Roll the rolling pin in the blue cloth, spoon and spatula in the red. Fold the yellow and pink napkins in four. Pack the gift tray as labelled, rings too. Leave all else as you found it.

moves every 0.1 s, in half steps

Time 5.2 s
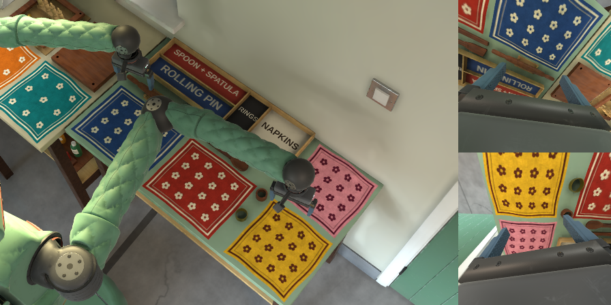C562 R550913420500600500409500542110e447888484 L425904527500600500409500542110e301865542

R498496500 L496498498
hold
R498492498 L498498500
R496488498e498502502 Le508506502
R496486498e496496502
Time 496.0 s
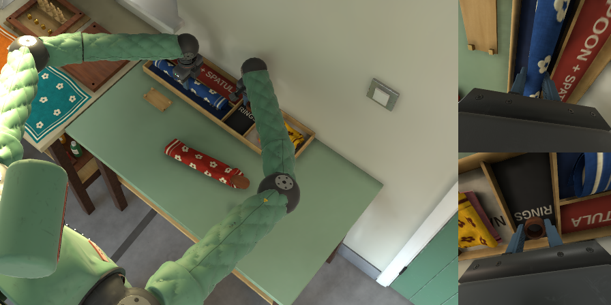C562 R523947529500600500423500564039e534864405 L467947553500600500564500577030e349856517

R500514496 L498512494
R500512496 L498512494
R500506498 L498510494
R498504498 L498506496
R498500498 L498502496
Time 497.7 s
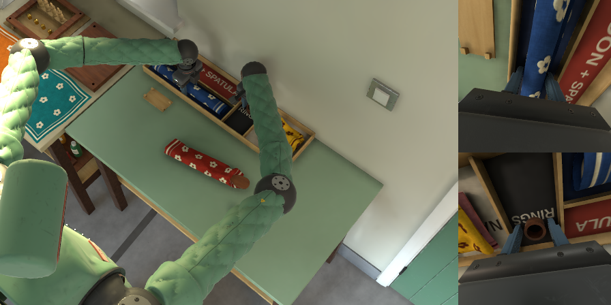C562 R523952529500600500423500564052e533866405 L466952552500600500564500577044e350859516

hold
hold
hold
R500488498 L500488498
R500480496e483494519 L500480498
R500470496e487488517 L500468496
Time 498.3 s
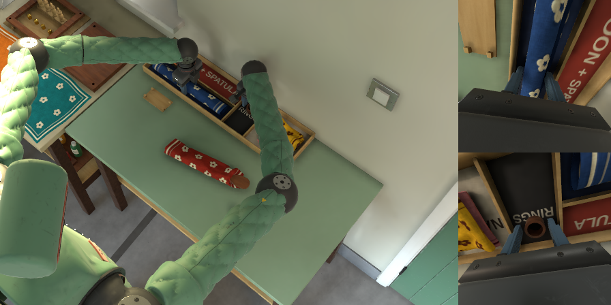C562 R523949529500600500423500564052e534865405 L466950552500600500564500577044e349858516

R500462496 L500462494
R500458494 L500456496
R500456492 L500456496
R500460494 L500460494e512488503
R500466494 L500466494
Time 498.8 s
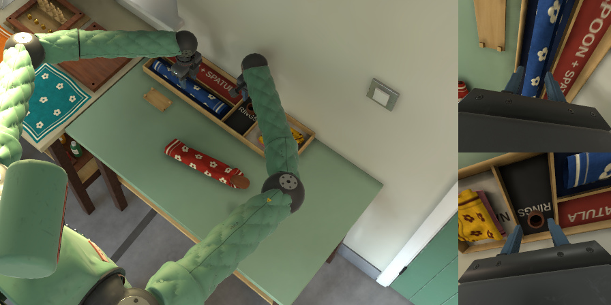C562 R523939529500600500423500564052e537860404 L466939552501600500564500577044e347853517

R500482494 L500480498
hold
L500496498
R500496498
hold
hold
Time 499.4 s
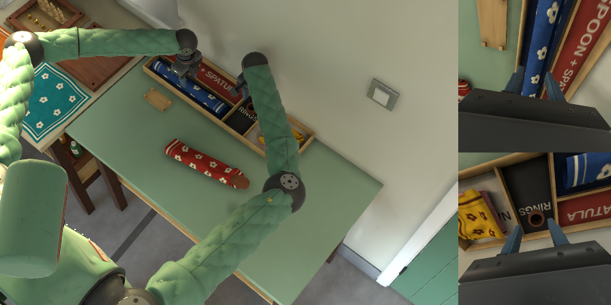C562 R524938528500600500423500564052e538859403 L466938552500600500564500577044e347852517

hold
L498494496
hold
L500496498
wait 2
R499488488500492500500 L501490490500500500503
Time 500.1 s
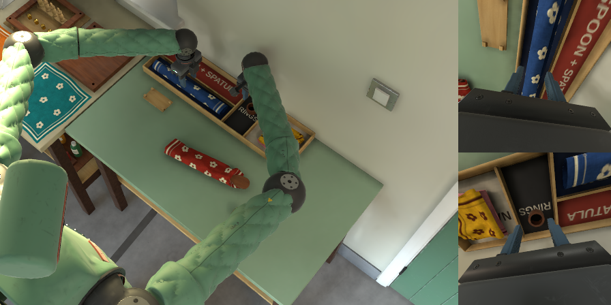C562 R524938528500600500423500564052e538859403 L466938552500600500564500577044e347852517

R499480478500484500500 L503482484500498500505
R502478466500480500500 L503478474
R501478454500476500500 L506480466502498500505
R499478444500474502500e527494473 L508482458
R500480436500474502503 L509482452
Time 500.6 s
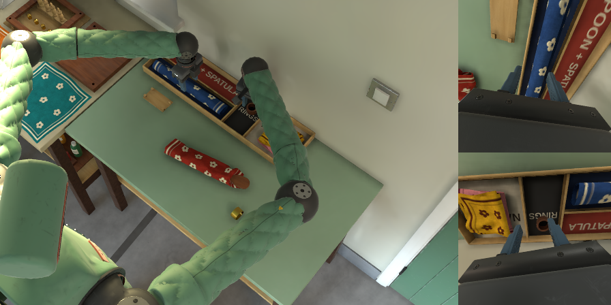C562 R523933518500600500412500547052e547856395 L468934545501600500563499578052e346851518

R498480428500474500500 L509482446
R496482422500472500500 L511484443498498500504
R499484416500470502500 L511486439
R499486412498470502500e537496446 L511486437500498500500e520502501
R497486410498470500500e535492446 L514488435
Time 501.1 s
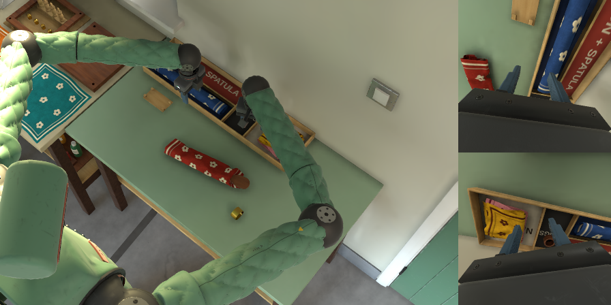C562 R523929497500600500402500522055e561854377 L470930529501600500562500579056e346851518

R497486412500470500500e533494444 L514488435500498500504
R497490412500470502500 L512490433
R497492416498470502500 L511492437500498500500
R496494420498470500500 L511494441
R496494424498470500500 L511496443500498500504
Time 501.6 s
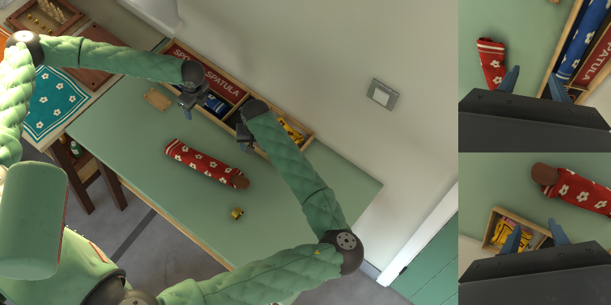C562 R522927474500600500400500493055e571852359 L474929512501600500561499580060e349852518

R494496428500472502500 L511496447
R494500428500472502500e517496455 L513498445498498500500
R494504424498470500500e517494453 L513500443498496500500
R494502422500470500503e515496451 L513502439500496500503
R492504419500470500500 L511504439
